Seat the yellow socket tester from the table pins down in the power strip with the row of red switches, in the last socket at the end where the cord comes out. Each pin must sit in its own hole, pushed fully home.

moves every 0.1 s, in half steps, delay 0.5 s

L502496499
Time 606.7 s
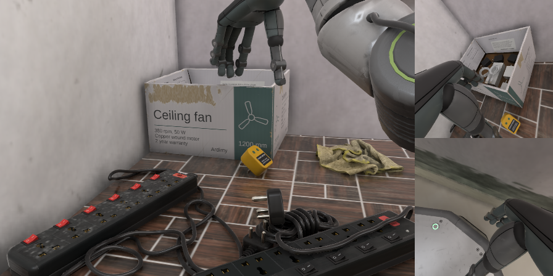C518 R759681397456578455521557579114t518487647i525624648m505625649r485625645l467623622e794561345 L519526429500600500549500413114t518513647i525376648m505376649r485375645l467377622e549516336

hold
Li501500500r500512501l500503501
Li502500500m501500500r500549492l502526508
Li503500500m502500500r502571465l507563495
Lm503500500r503561437l509573462
Lm502500500r503530444l505547445
R502500499 Ll502515454
Ll500500483
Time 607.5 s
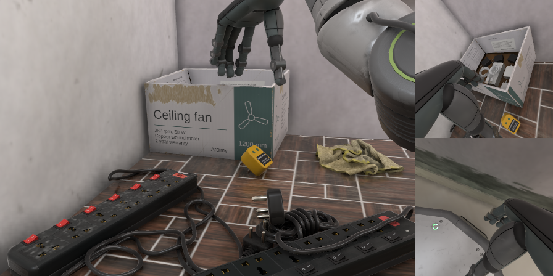C518 R759681397456578455521557579114t518487647i525624648m505625649r485625645l467623622e794561345 L519526429500600500549500413114t518513647i526376648m505376649r485382645l467379624e549516336

Lr500500497l501500498
R502498499 L504498500l501500498
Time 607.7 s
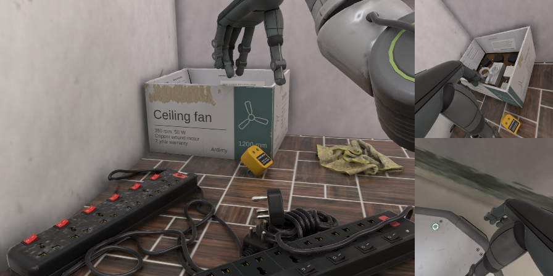C518 R759681397456578455521557579114t518487647i525624648m505625649r485625645l467623622e794561345 L519526429500600500550500413114t518513647i527376649m506376649r486437625l471423627e549516336

R502494499e500494500 L504500500e503500501
R502486499e500486500 Le506498499
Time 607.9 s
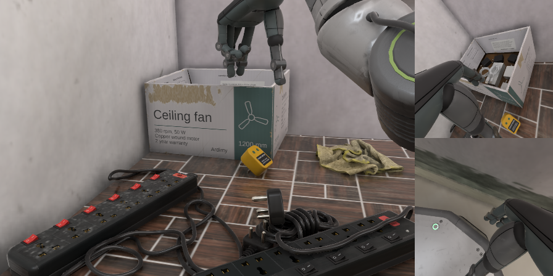C518 R759681397456578455521557579114t518487647i525624648m505625649r485625645l467623622e794561345 L519526429500600500550500413114t518513647i528376648m508376649r488453584l474455583e549516336

R500478500e501478502 Ll500500498e507494496
R500470500e501470502 Ll500499499e509490496
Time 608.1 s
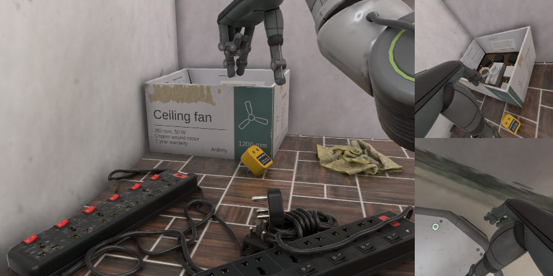C518 R759681397456578455521557579114t518487647i525624648m505625649r485625645l467623622e794561345 L519526429500600500550500413114t518513647i528376648m508376649r488453580l475455575e549516336

R500464500e501464502 Le513488494
R500458500e501458502 Le514484493
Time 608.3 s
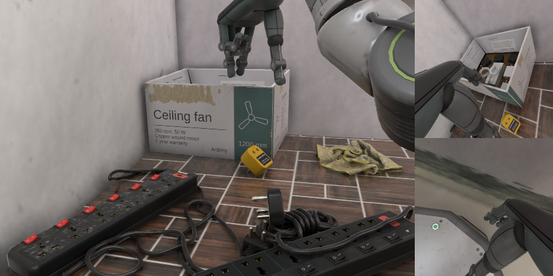C518 R759681397456578455521557579114t518487647i525624648m505625649r485625645l467623622e794561345 L519526429500600500549500413114t518513647i528376648m508376649r488453579l475454573e549516336

R502452499e501452502 Le517482494
R502448499e501448502 Le519480493
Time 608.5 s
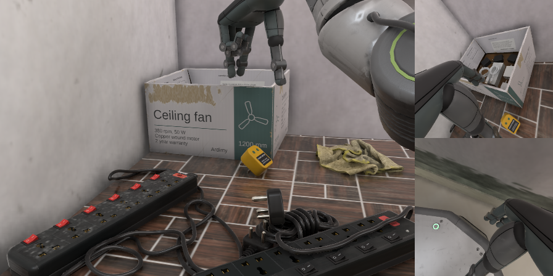C518 R759679397456578455521557579114t518487647i525624648m505625649r485625645l467623622e794559345 L519526429500600500550500413114t518513647i528376648m508376649r488453579l475454572e550515336

R502446499e501446502 Le519478493
R502444499e500444500 Le521478492
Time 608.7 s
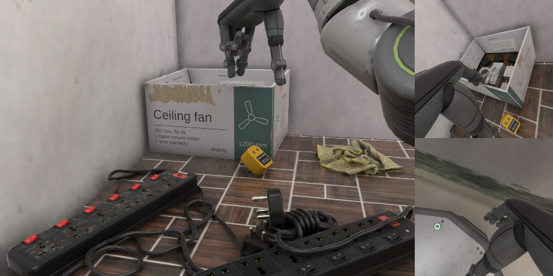C518 R759677397456578455521557579114t518487647i525624648m505625649r485625645l467623622e794557345 L519526429500600500549500413114t518513647i528376648m508376649r488453579l475453571e551514336

R500442500e500444500 L502498499e521476494
R500442500e500442500 Le521476494
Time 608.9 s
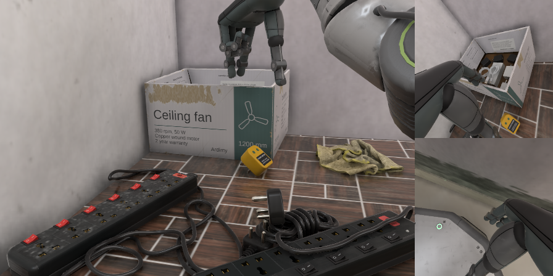C518 R759672397456578455521557579114t518487647i525624648m505625649r485625645l467623622e794553345 L519526429500600500549500413114t518513647i528376648m508376649r488453579l475453571e552513335

R500444500e499444503 Le521474494
R502448499e499446503 Le521474496
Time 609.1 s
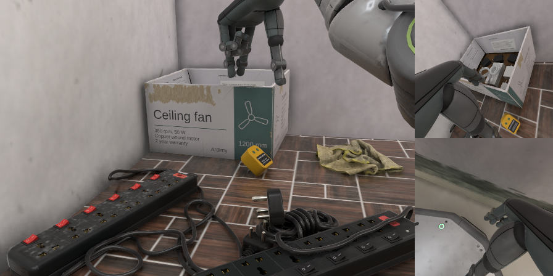C518 R759668397456578455521557579114t518487647i525624648m505625649r485625645l467623622e794549345 L519526429500600500549500413114t518513647i528376648m508376649r488453579l475453571e553511334

R502452499e499450503 Le520476495
R503456501e501456502 Le516480496
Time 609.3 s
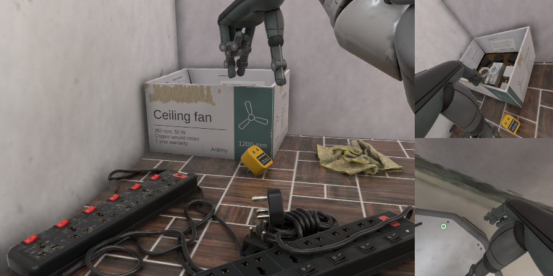C518 R759664397456578455521557579114t518487647i525624648m505625649r485625645l467623622e794544345 L519526429500600500549500413114t518513647i528376648m508376649r488453579l475453571e555509334

R501462502e501464502 L504496498e514482497
R501470502e500470500 L502494499e511486499
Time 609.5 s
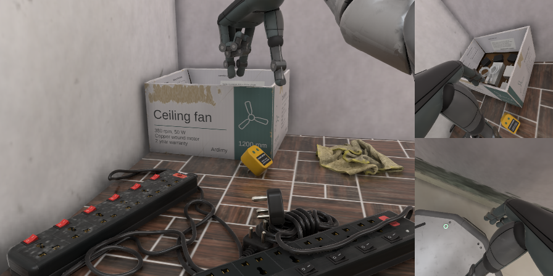C518 R759658397456578455521557579114t518487647i525624648m505625649r485625645l467623622e794540345 L519526429500600500549500413114t518513647i528376648m508376649r488453579l475453571e556507333

R500478500e500478500 Le508488498
R502486499
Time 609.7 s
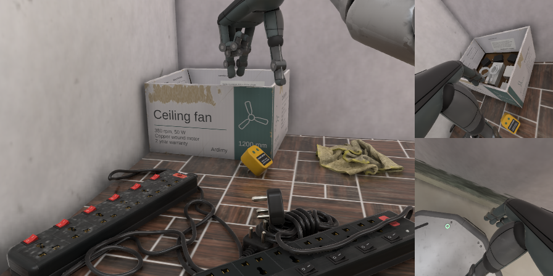C518 R759656396456578455521557579114t518487647i525624648m505625649r485625645l467623622e794536345 L519526429500600500549500413114t518513647i528376648m508376649r488453579l475453571e558505333

hold
hold
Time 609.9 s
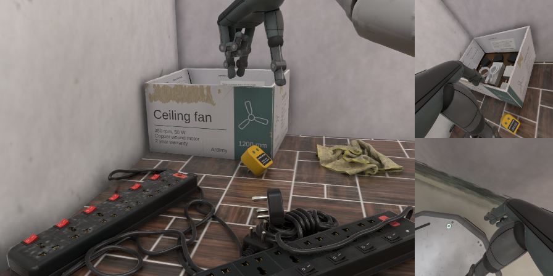C518 R759652397456578455521557579114t518487647i525624648m505625649r485625645l467623622e794532345 L519526429500600500549500413114t518513647i528376648m508376649r488453579l475453571e559503333

hold
Li500501500
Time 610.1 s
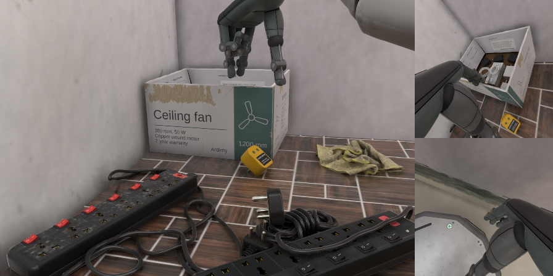C518 R759650397456578455521557579114t518487647i525624648m505625649r485625645l467623622e794530345 L519526429500600500549500413114t518513647i528376648m508376649r488453579l475453571e560502333

L505490497504492500500t500496501i500506501m500504500
L508482494510484502500t500493501i500509501m500507500
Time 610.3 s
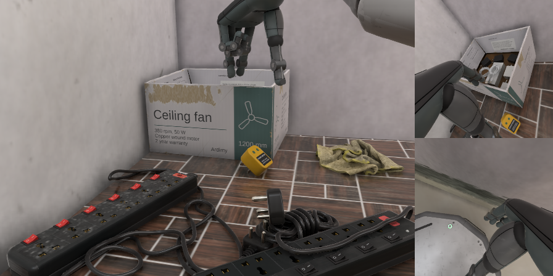C518 R759650397456578455521557579114t518487647i525624648m505625649r485625645l467623622e794530345 L519526429500600500549500413114t518513647i528376648m508376649r488453579l475453571e560502333

L511474490516474501500t500490501i500511500m500510500
L513468487521466501500t500490500i500511500m500511500
L517468485523460502500t500489500i500510500m500511500
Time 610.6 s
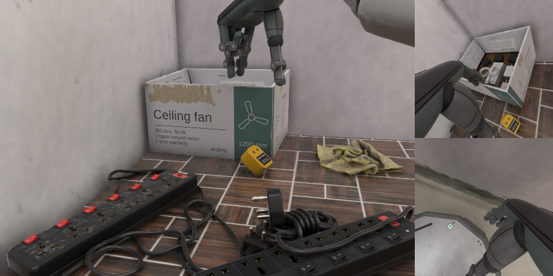C518 R759649397456578455521557579114t518487647i525624648m505625649r485625645l467623622e794530345 L519526429500600500549500413114t518513647i528376649m508376649r488453579l475453571e560502333

L519472484523458502500t500489500i500510500m500511500
L521478483525456501500t500489500i500510500m500511500
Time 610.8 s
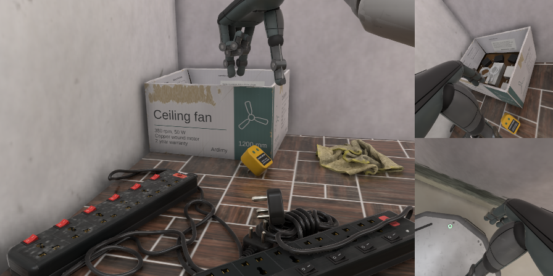C518 R759649397456578455521557579114t518487647i525624648m505625649r485625645l467623622e794530345 L520525429500600503554502416107t518508648i528384650m508381649r488453579l475453571e560502332

L521482483525456501500t500490500i500504500m500505500
L522488482525456501500t500496500i500504500m500505500
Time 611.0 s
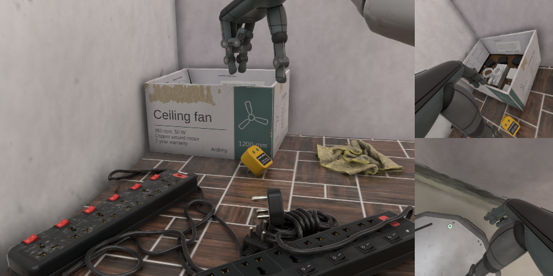C518 R759649397456578455521557579114t518487647i525624648m505625649r485625645l467623622e794530345 L520523428500600507559506420097t518503648i528389649m508386649r488453579l475453571e561503329

L522492482525456501500t500497500m500504500
L525500483523458502500t500496500i500504500r500499499l500500499
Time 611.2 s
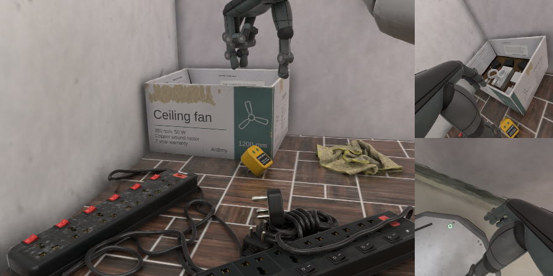C518 R759649397456578455521557579114t518487647i525624648m505625649r485625645l467623622e794530345 L521521427498599513568511428084t518496648i528395649m508393649r488453579l475453571e562504326

L523504484523458502500t499500500i500501500m500501500r500499500
L525510483523458502500t500498500i500501500m500502500
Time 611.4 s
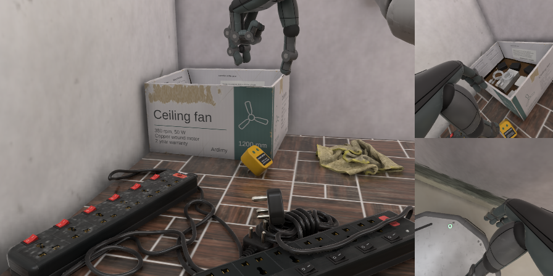C518 R759649397456578455521557579114t518487647i525624648m505625649r485625645l467623622e794530345 L523519426495598521578517440071t518488648i528400649m507398649r488453579l475453571e563506323

L523512484525456501500t500501500i500499500m500501500l501500500
L525516483525456501500
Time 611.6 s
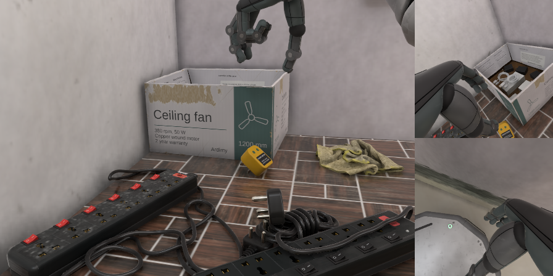C518 R759649397456578455521557579114t518487647i525624648m505625649r485625645l467623622e794530345 L524519425493596526583520448069t518488648i528402649m507400649r488453579l475453571e566509321

L525518483525456501500m500499500
L525522483523456502500
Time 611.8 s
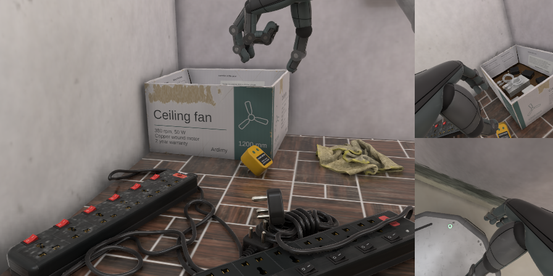C518 R759649397456578455521557579114t518487647i525624648m505625649r485625645l467623622e794530345 L525519424489594531589523460065t518486648i528403649m507402649r488452578l474453571e570513321

L523526484523456502500
L522530487523456502500
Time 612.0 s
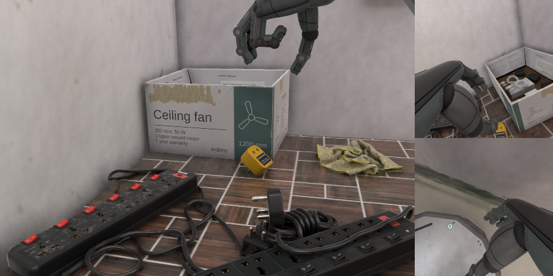C518 R759649397456578455521557579114t518487647i525624648m505625649r485625645l467623622e794530345 L527520423485592536593526472065t518486648i528403649m507403649r488452579l474453571e574517321

L522536487523456502500
L521538489523456502500
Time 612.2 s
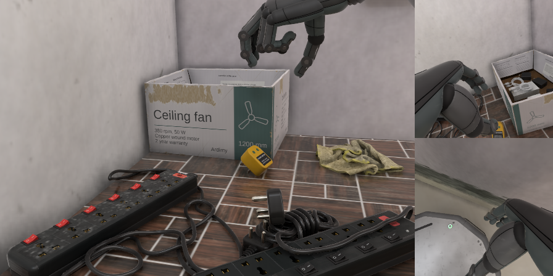C518 R759649397456578455521557579114t518487647i525624648m505625649r485625645l467623622e794530345 L529521422480589541596527489066t518486648i528403649m507403649r488452579l475453571e580522322

L520542490523456502500
L518544491523456502500
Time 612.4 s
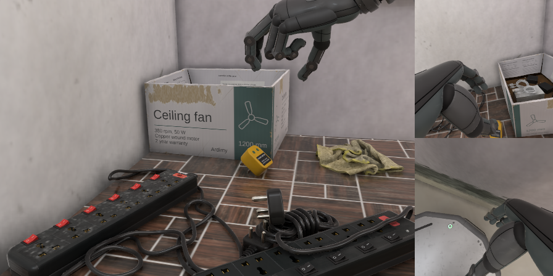C518 R759649397456578455521557579114t518487647i525624648m505625649r485625645l467623622e794530345 L530523421474586544596528502066t518486648i528403649m507402649r488452579l475453571e587527324

L515546490524456504500
L515548490526456503500
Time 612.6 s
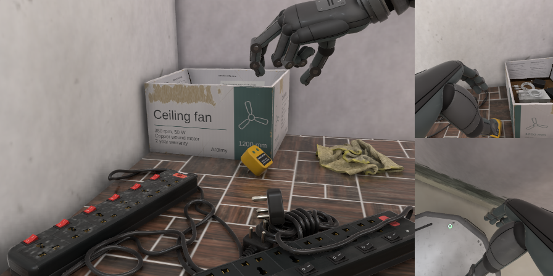C518 R759649397456578455521557579114t518487647i525624648m505625649r485625645l467623622e794530345 L531526420469583547595527516066t518486648i528403649m507402649r488452579l475453571e594531326

L514550493526456503500
L512552496525456501500
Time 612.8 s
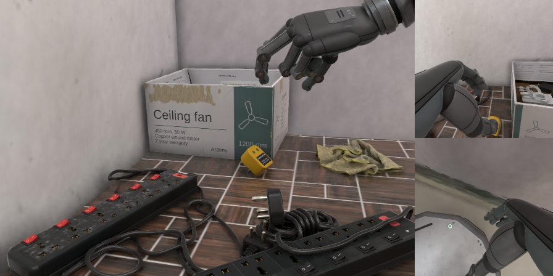C518 R759649397456578455521557579114t518487647i525624648m505625649r485625645l467623622e794530345 L532528419464580548593527525066t518486648i528403649m507402649r488452579l475453571e601534329

L510554497523456502500
L506554499523456502500
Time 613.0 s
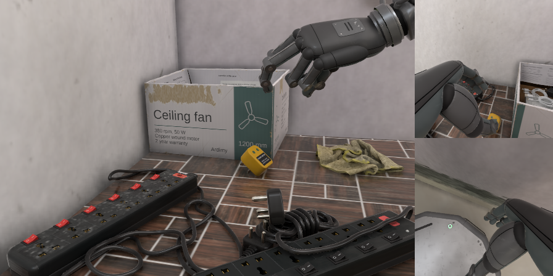C518 R759649397456578455521557579114t518487647i525624648m505625649r485625645l467623622e794530345 L533532418458577548589525538066t518486648i528403649m507402649r488452579l475453571e608537331

L504556500523456502500
L501556502525456501500
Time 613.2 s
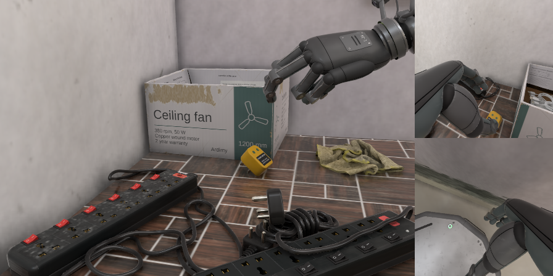C518 R759649397456578455521557579114t518487647i525624648m505625649r485625645l467623622e794530345 L534537418450572548582521553066t518486648i528403649m507402649r488452579l475453571e614539334

L499558503525456501500
L496552504522460500500
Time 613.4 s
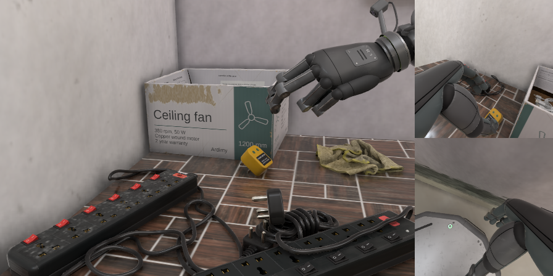C518 R759649397456578455521557579114t518487647i525624648m505625649r485625645l467623622e794530345 L534541418444569546575517564066t518486648i528403649m507402649r488452579l475453571e619540337

L494546505518466500500
L495534503513474500500
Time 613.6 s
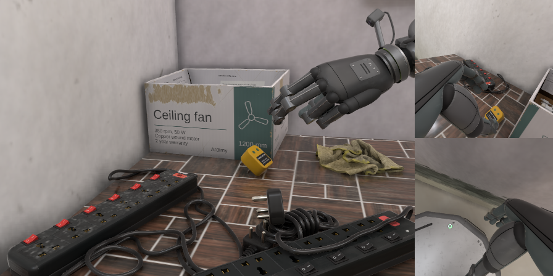C518 R759650397456578455521557579114t518487647i525624648m505625649r485625645l467623622e794530345 L534545418439566544567513573066t518486648i528403649m507402649r488452579l475453571e622540340

L495524503510482502500
L497514499507488501500
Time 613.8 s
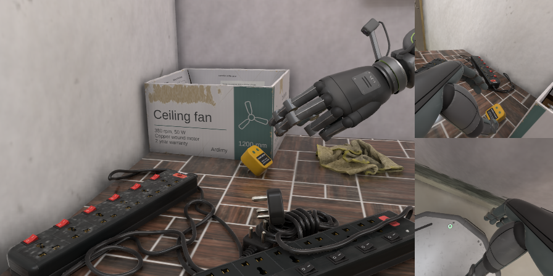C518 R759650397456578455521557579114t518487647i525624648m505625649r485625645l467623622e794530345 L534550418433563541557508582066t518486648i528403649m507402649r488452579l475453571e623540344

hold
hold
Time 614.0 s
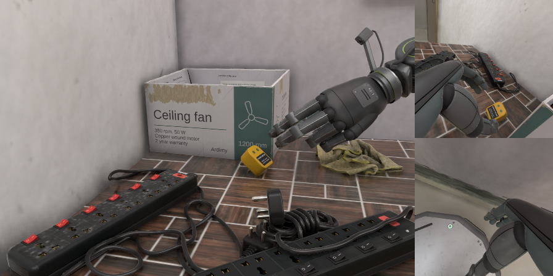C518 R759650397456578455521557579114t518487647i525624648m505625649r485625645l467623622e794530345 L533553418431561538551504586066t518486648i528403649m507402649r488452579l475453571e623539347

hold
hold
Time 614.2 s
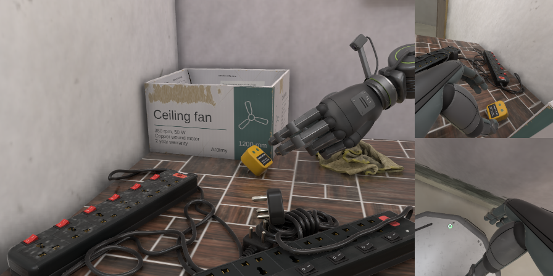C518 R759650397456578455521558579114t518487647i525624648m505625649r485625645l467623622e794530345 L533555418428560536546502589066t518486648i528403649m507402649r488452579l475453571e623538349

hold
hold
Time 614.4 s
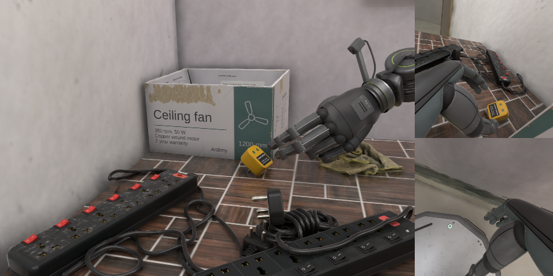C518 R759649397456578455521558579114t518487647i525624648m505625649r485625645l467623622e794530345 L532556418427559535544501590066t518486648i528403649m507402649r488452579l475453571e622538350

hold
L501496497
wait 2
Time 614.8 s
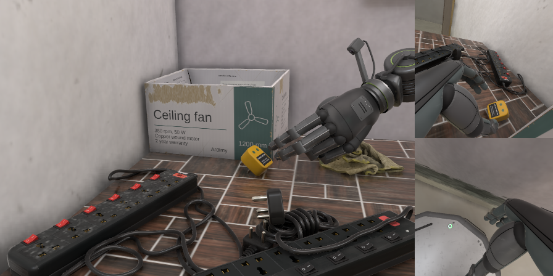C518 R759650397456578455521558579114t518487647i525624648m505625649r485625645l467623622e794530345 L532556418427559535543500590066t518486648i528403649m507402649r488452579l475453571e622538350

hold
L484514504499508498500t500498500i500502500m500502500
L468528507499516498500t500499500i501500500m500501500
L451542514499520498500t500491499i500504499m500504499r500500499l500500499
L448544517500518500500t500499500i500501500m500501500r500501500l500501500
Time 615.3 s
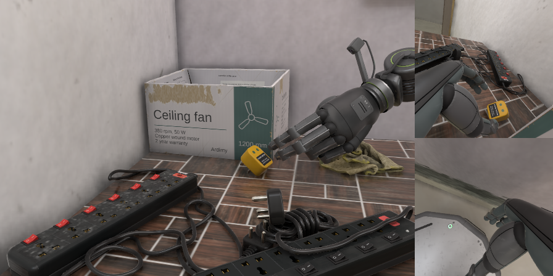C518 R759650397456578455521558579114t518487647i525624648m505625649r485625645l467623622e794530345 L532556418427559535543500590066t518486648i528403649m507402649r488452579l475453571e622538350

L452540520500512500500t500499500
L462530519t501490499i499506500m500506499r500500499l500500499
